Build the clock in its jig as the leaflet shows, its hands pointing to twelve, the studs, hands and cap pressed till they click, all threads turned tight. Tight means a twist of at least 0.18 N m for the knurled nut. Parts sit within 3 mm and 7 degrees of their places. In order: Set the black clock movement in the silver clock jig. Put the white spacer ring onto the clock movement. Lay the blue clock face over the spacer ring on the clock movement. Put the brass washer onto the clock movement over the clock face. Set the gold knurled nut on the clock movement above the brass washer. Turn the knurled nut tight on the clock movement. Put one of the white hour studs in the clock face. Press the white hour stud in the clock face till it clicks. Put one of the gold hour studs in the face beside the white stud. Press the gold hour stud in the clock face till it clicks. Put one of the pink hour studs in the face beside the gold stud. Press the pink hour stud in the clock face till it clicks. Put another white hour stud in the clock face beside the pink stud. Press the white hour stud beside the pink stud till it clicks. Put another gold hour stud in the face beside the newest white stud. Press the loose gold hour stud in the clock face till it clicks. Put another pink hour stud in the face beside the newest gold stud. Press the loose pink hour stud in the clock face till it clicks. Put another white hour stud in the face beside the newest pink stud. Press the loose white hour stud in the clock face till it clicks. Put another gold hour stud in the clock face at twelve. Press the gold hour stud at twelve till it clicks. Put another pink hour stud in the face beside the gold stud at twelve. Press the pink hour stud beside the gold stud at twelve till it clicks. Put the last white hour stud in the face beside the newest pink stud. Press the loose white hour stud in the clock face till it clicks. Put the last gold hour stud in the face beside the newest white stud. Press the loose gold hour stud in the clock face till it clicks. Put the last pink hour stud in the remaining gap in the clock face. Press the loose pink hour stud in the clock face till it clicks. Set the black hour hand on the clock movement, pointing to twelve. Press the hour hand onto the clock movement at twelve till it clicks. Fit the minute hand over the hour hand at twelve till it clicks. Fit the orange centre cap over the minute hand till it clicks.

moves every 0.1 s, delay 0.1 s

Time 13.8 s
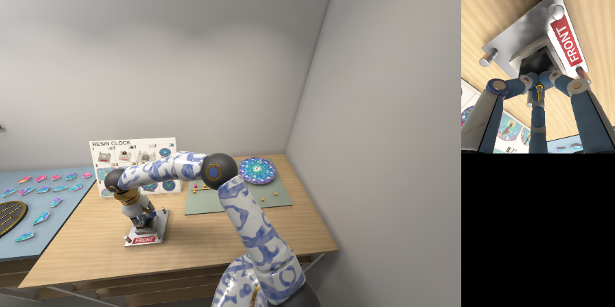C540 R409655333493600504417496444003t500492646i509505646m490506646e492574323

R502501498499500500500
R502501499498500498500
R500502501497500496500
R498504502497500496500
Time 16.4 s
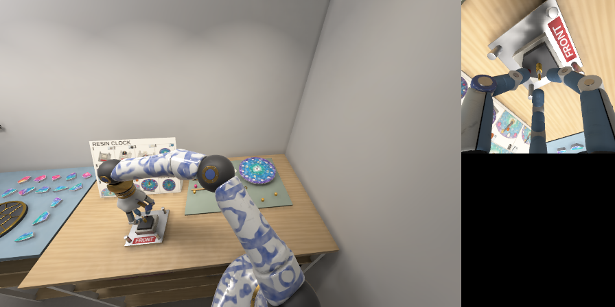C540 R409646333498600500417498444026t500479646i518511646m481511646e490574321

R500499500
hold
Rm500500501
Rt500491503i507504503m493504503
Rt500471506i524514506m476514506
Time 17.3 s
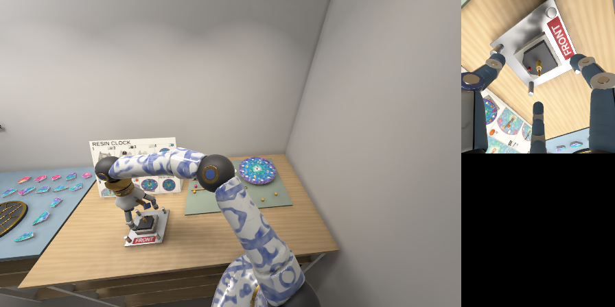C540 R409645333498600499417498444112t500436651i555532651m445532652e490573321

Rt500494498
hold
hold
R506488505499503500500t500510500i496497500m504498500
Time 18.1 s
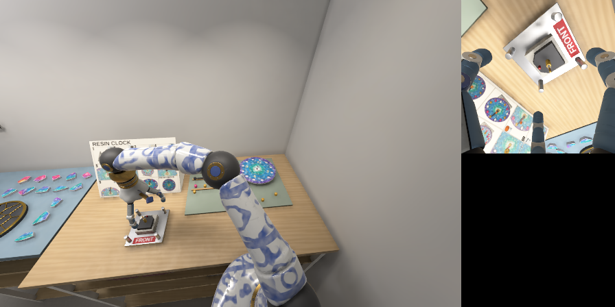C540 R415639339499600499412498453127t500430647i562536647m437536647e495570322

R541504537499521499500t500504500i490494500m509495500
R540505536500521498500t500505500i490494500m509495500
R541505537500521498500t500506500i490494500m510494500
R540505536500521498500t500507500i490494500m509495500
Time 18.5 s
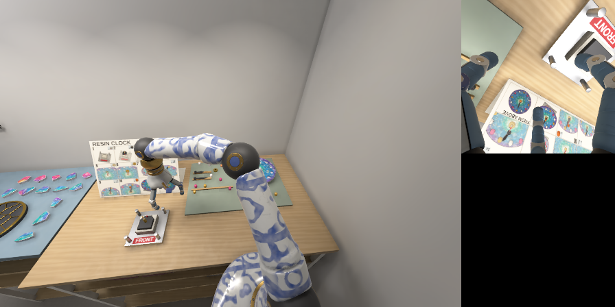C540 R434641356500600499401500486102t500438647i549528647m449529647e509566326

R540506536500521498500t500508500i490494499m509495500
R539508536500521498500t500508499i490494494m510494497
R540510536501521499500t500508499i490494490m510494494
R540511536501521499500t500508500i489494488m510494490e518505509
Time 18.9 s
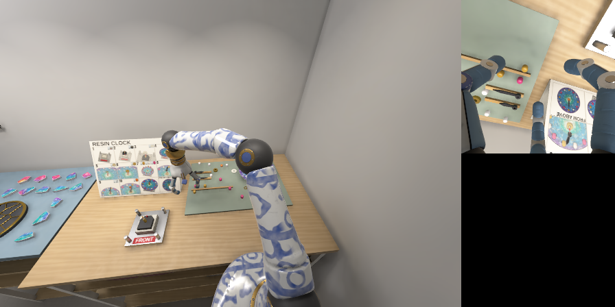C540 R448644370502600498401502514080t500446647i538522645m459524646e515566328

R539511535501521498500t500510497i490495491m511494488e516508510
R539513535500521498500t500512492i496498495m510495491
R539515535501521498500t500512489i497498498m504498495
R540516535501522498500t500512490m503498499
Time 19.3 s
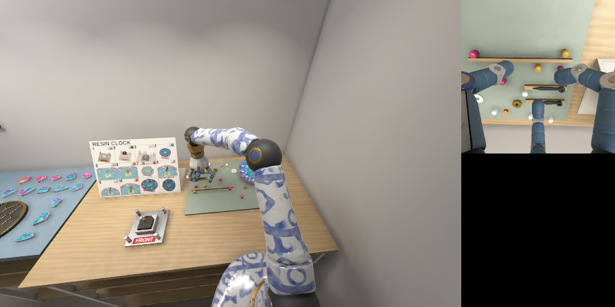C540 R465649385503600498410504544052t500459643i526515633m473516634e522569332

R539517535501522498500t500508497i498498499m502498499
R538517534501521499500t500501503i493496497m507496497
R538517534502521499500t500496502i499500500m501500500
R539518535502521498500t500500496i501501501m499501501
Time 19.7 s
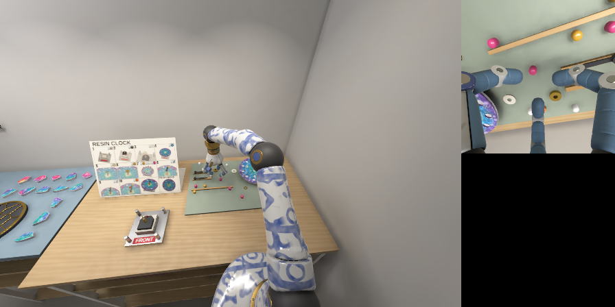C540 R482656400504600497429505570039t500470636i523513631m477513632e525576337

R538518534502521498500t500503495
R538519534502521498500t500504497
R535517531501519498500t500502499i496498498m504497498
R522511520501512499500t500502500i501500500m499500500
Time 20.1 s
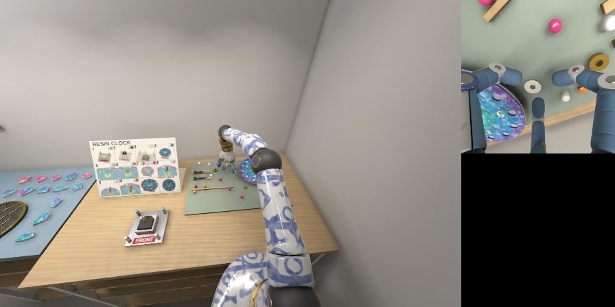C540 R498664415506600498454505589040t500470633i524514632m476514632e527587343

R508504507t500501500
Ri502501501
Rm499501501
hold
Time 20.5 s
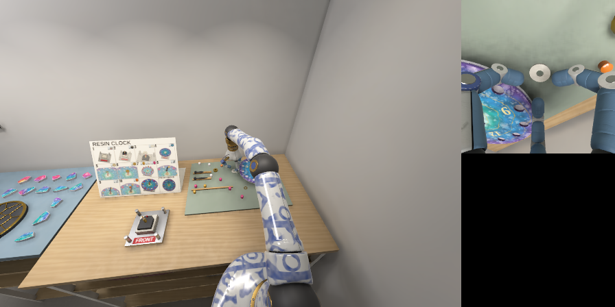C540 R504667420506600497464505593039t500472633i524514632m476514632e527593346

R499499500
R499505500
R500516500
R500519500
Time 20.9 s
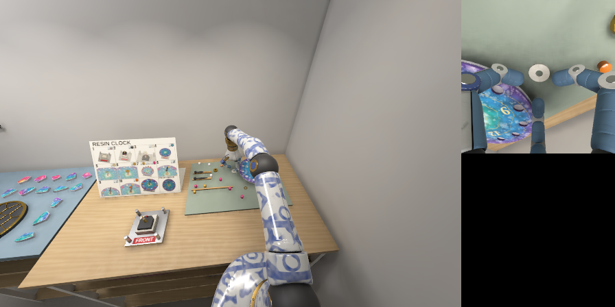C540 R504667420506600498464504593040t500472633i524514632m476514633e527593346

R500515500
R500509500
hold
hold
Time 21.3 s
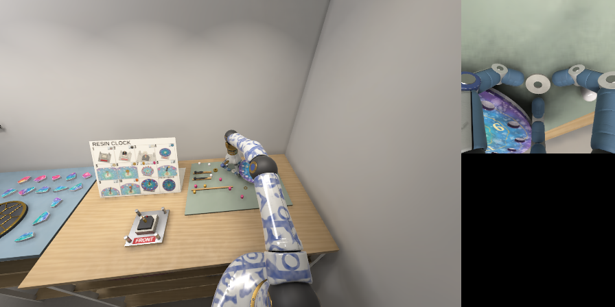C540 R504674420506600498464504593040t500472633i524513632m476514633e527596346

Rt500503500i499499501m503498500
Rt500505500i497498501m504497500
Rt500505500m505497500
Rt500504500i496498501m505497500
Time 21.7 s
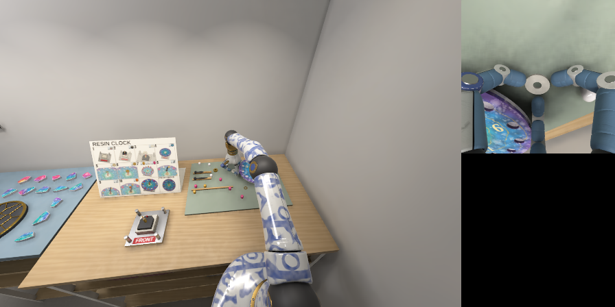C540 R504674420506600498464504593034t500476633i522512632m478512633e527596347

Rt500503500i496498501m505497500
Rt500503500i496498501m505497500
Rt500503500i496498501m505497500
Rt500499499i499500500m501499499
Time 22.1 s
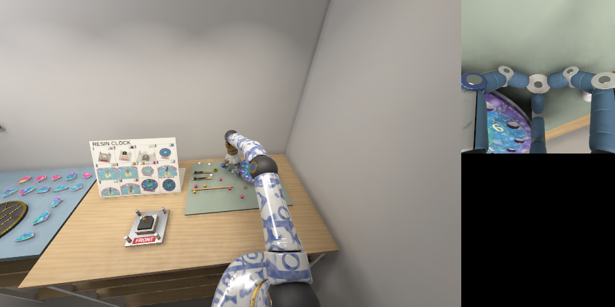C540 R504674420506600498464504593025t500479633i519510633m483509633e527596347

Rt500502498i496498498m504498497
Rt500503497i495498497m505498496
Rt500503498m504498497
hold
Ri496497498
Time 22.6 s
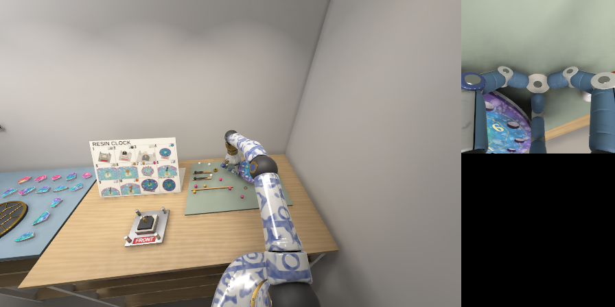C540 R504674420506600498464504593025t500478633i518510632m484509633e527596347

hold
hold
R498487497
R492473492
R479470480e500472490
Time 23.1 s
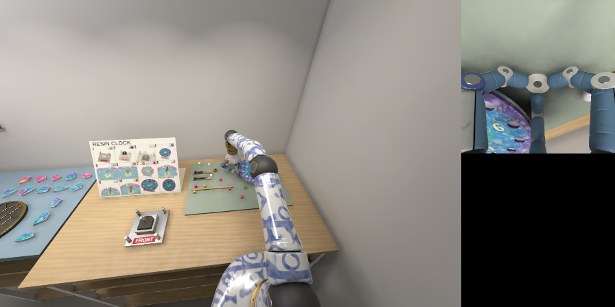C540 R504672419506600498464504593025t500478633i518510632m484509632e527595346

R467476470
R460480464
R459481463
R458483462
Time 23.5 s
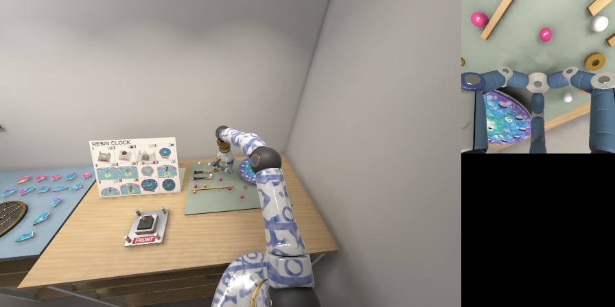C540 R492661409507600498464504593025t500478633i518510632m484509632e526581340

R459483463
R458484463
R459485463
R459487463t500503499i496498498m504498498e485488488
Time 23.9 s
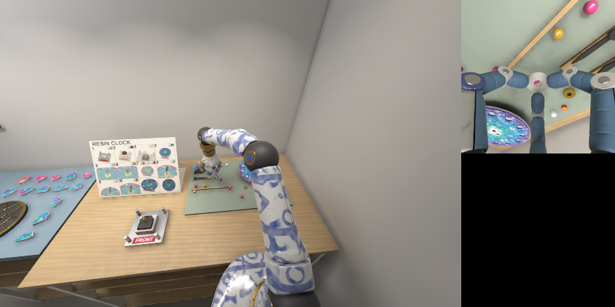C540 R474654392507600498464504593021t500480632i517509631m485508631e519571333

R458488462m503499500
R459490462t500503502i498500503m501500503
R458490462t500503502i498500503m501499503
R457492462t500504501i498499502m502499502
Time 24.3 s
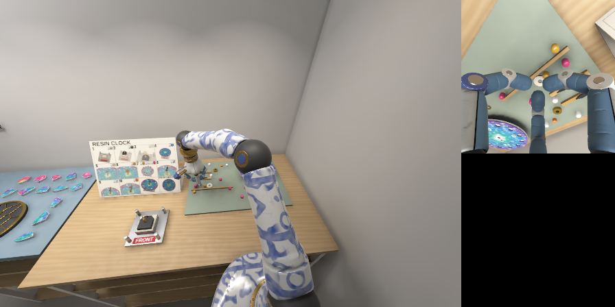C540 R456649376507600498464504593014t500483631i513507631m489506631e512566327

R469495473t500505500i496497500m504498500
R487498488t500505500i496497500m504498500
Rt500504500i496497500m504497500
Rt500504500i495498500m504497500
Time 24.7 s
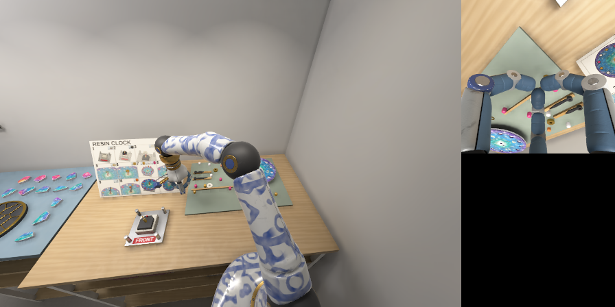C540 R444647365507600498464504593006t500488632i510505633m492505633e505565323

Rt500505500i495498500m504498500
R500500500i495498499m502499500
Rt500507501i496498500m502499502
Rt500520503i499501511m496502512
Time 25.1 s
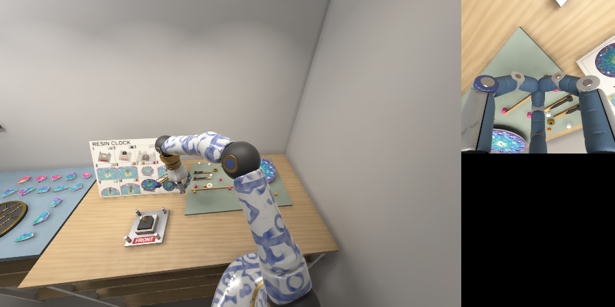C540 R444647365507600498464505593000t500492634i507504634m494504634e505565323

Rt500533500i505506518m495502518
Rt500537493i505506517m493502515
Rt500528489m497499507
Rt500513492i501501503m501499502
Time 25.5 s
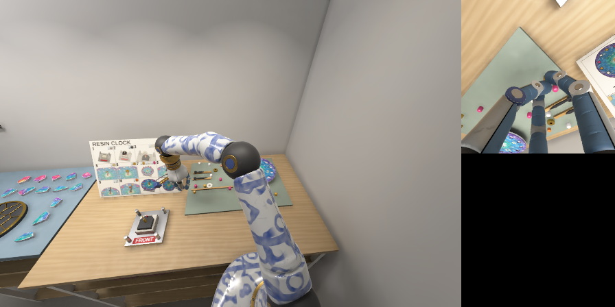C540 R444647365507600498464505593020t500520638i513512653m486508653e505565323

Rt500503497i498499500m503498500
Rt500497502i497498497m504497497
Rt500491506i495495487m504498486
Rt500479512i500496468m500501469
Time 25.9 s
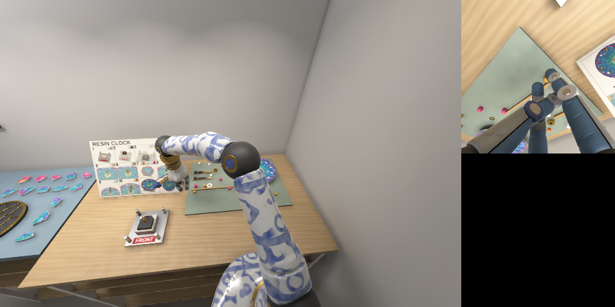C540 R444647365507600498464505593025t500531632i512512655m488506654e505565323

Rt500472514i505498460m493505460
Rt500481508i508502469m491506469
Rt500484508i504504482m498504483
Rt500491504i502503491m497503497
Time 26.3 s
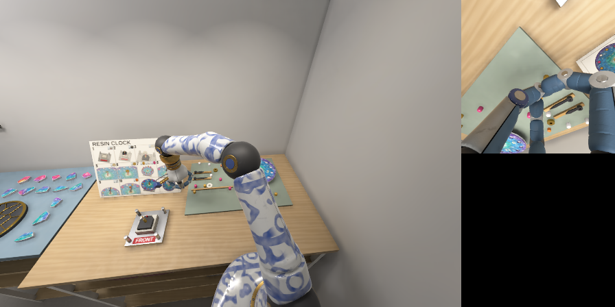C540 R444647365507600498464505593009t500506645i513507614m485508612e505565323

Rt500495502i503502496m498501497
R501499501
R508496508502499501500
R517494517503498502500
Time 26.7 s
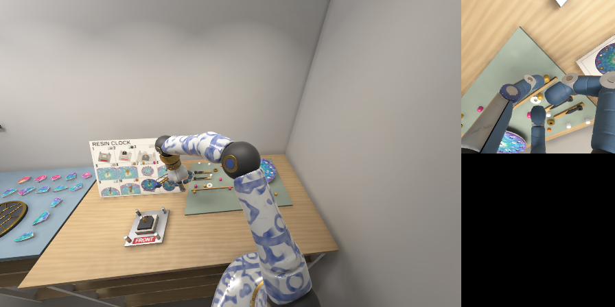C540 R444647365507600498464505593009t500501647i516509609m483510609e505565323

R526503527505497504500
R532516535506497505500
R535526537506496506500
R534530536507496506500
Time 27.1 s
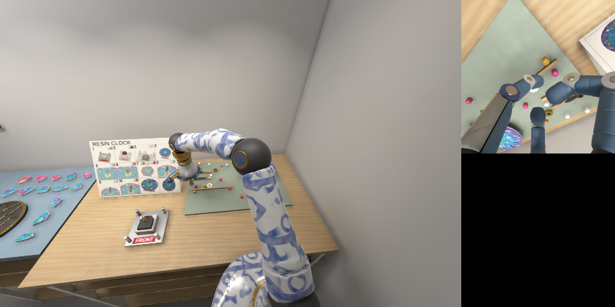C540 R453649376502600504461497592010t500500647i517509609m483510608e513563325

R533531534508496505500
R531531532507496505500
R520521521
R507507508502499501500
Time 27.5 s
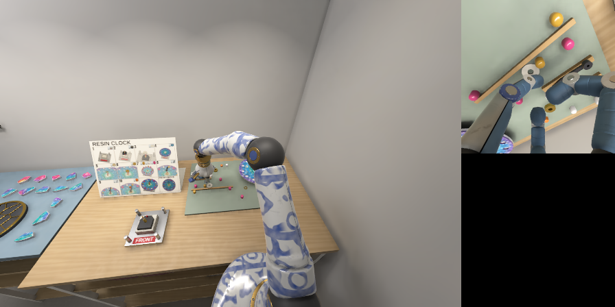C540 R467662391493599514456485588010t500500647i517509609m483510608e522566330

hold
hold
R500505497
R500509495
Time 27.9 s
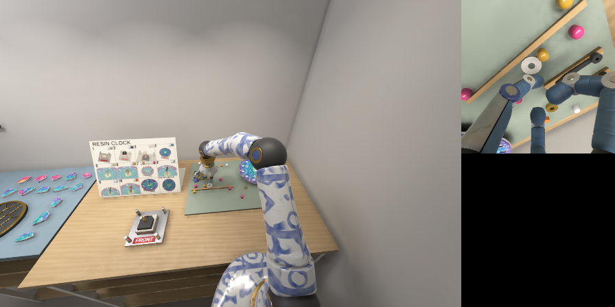C540 R469664393492599515455483588010t500500647i517509609m483510608e523566331

R501511494
R501511495
R501509497
R501507499
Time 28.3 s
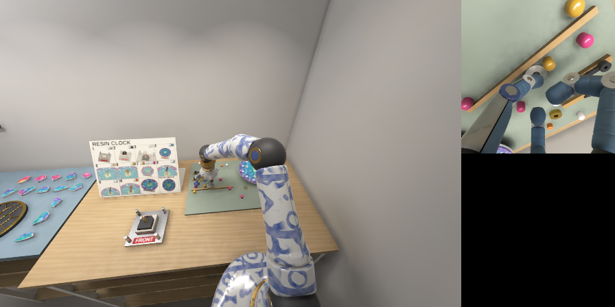C540 R469669391492599516455483588010t500500647i517509609m483510608e523567331

R503504503
R505501508
R506501510
R507501510e507506506
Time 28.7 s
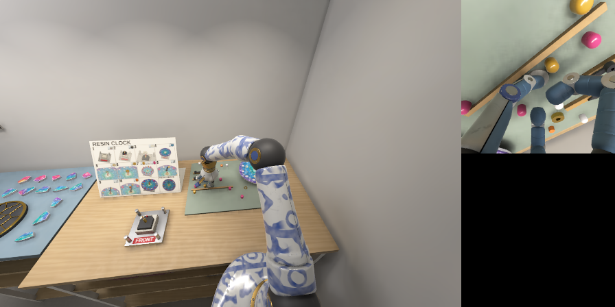C540 R470670393492599515455483588010t500501646i517509609m483510608e523568332

R507501510t500498500
R507501511t500498501
R507500511t500497501
R506500509
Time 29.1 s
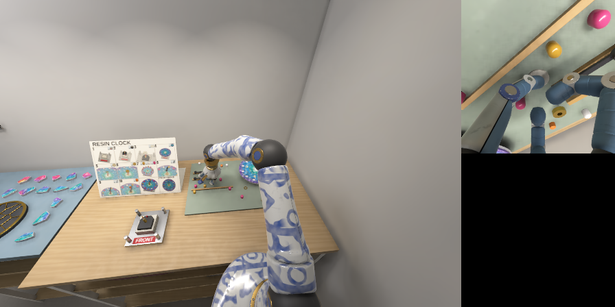C540 R473671397492599515455483588010t500501646i517509609m483510608e525571334

R504497506
R501494502t500498501
R500494500
R500497500t500501500
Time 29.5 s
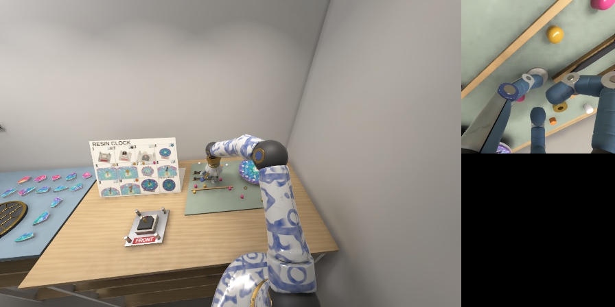C540 R475669399492599515455483588010t500499647i517509609m483510608e526571334

hold
hold
R500490500
R500482500
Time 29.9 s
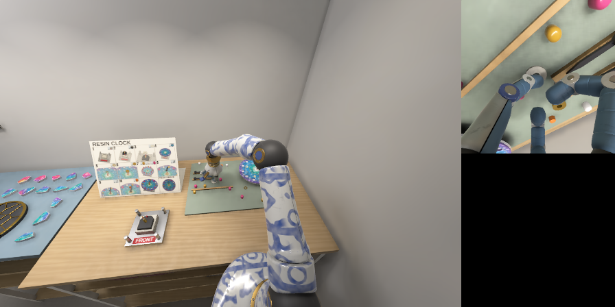C540 R475669399492599515455483588010t500500647i517509609m483510608e526571334

R500485500
hold
hold
hold
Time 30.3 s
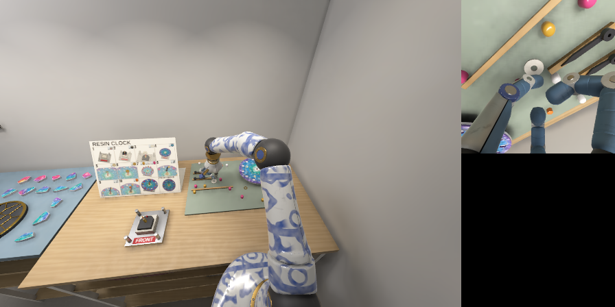C540 R475664399492598515455483588010t500500647i517509609m483510608e527569333

Rm500500501
Rt500488505i503502511m497502512
Rt500464508i517510530m483510531
Rt500442505i540523537m460523537
Rt500437497i548528525m452528525
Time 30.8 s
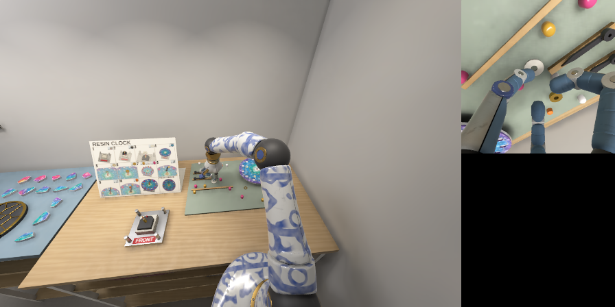C540 R475664399492599515455483588039t500477654i525515630m474515630e527569333

Ri534520509m466520509
Ri516509500
Rt500489496i508505499m493504499
Ri505503499m495503499
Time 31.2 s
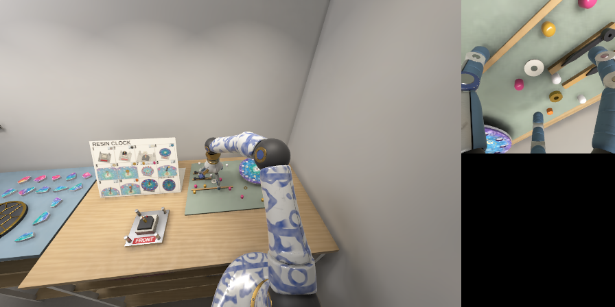C540 R475664399492599515455483588138t500424649i567539647m433539648e527569333

Rt500499498i498499499m501499499
R500500500499499500500t500507499i491495500m508495500
R500501500498497499500t500512500i490494500m510494500
R500501500498497498500t500511500i490494500m509495500
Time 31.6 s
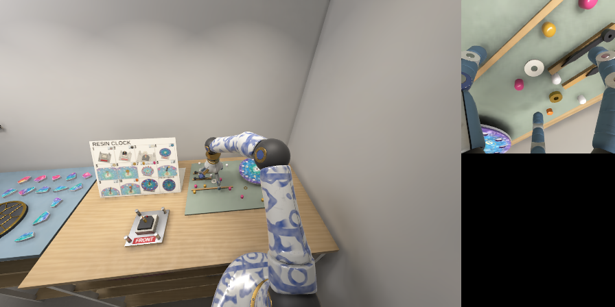C540 R475664399492599514454484587133t500424647i564537647m436537647e527569333

R500501500498497498500t500508500i491495500m509495500
R500501500498496498500t500505499i491495499m509495499
R500501500497496498500t500505500i490494500m509495500
R500501500497497499500t500506500i490494500m509495500
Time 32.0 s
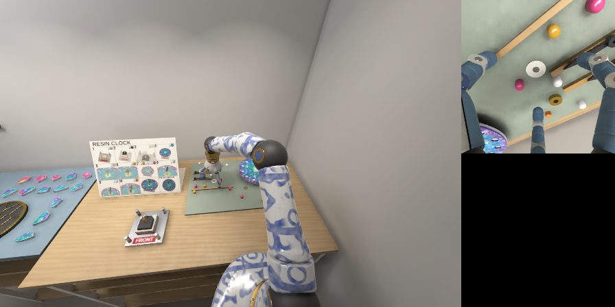C540 R475664399495599511449488585108t500435647i553530647m447531647e526571334

R500501500498497499500t500508500i489494500m510494500
R500501501498496498500t500508500i490494500m510494500
R499501500497496498500t500508500i490494495m510494497
R499501500497497498500t500508500i490494491m510494493
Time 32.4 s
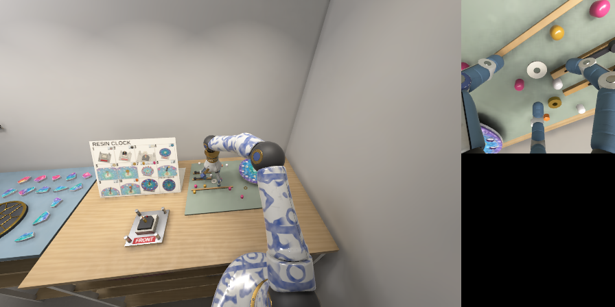C540 R475665399496600507444492583084t500444647i540523646m458524647e525574336

R500501500498497499500t500508500i489494487m510494489
R501501500498496499500t500509498i490494490m511494488
R501501500497496498500t500511493i496498495m509495493
R500501501497496498500t500512489i497498498m503498496
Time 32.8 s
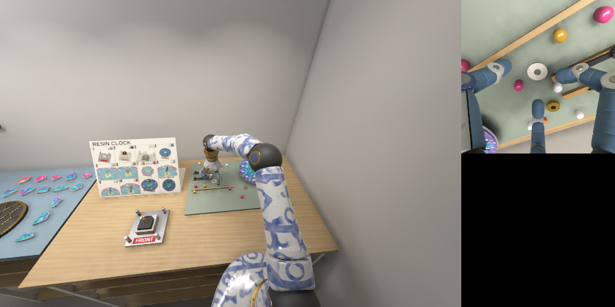C540 R475665399498600503440497580056t500455646i527515633m472516634e524576337

R499502501497496499500t500512488m502499499
R500501500498496499500t500512493i496498498m504498498
R500501500498497498500t500513498i485491491m516491491
R500501500497497498500t500496502i499500500m501500500
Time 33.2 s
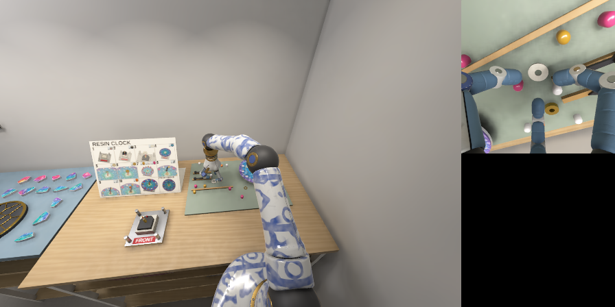C540 R475666399500600499435501576039t500471634i524514632m477513632e523579339

R500502500497496499500t500497499m496502502
R500501500497496499500t500497498
R500501500498497499500t500505497i494497498m505497498
Rt500513494i482489488m518489488
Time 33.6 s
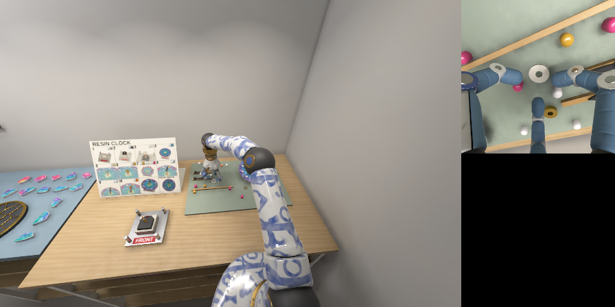C540 R475667399502600494432506573039t500471633i523513632m477513632e521582340

R500500500499499500500t500501500i502501501m498501501
hold
R500500500500500500500i512507507
hold
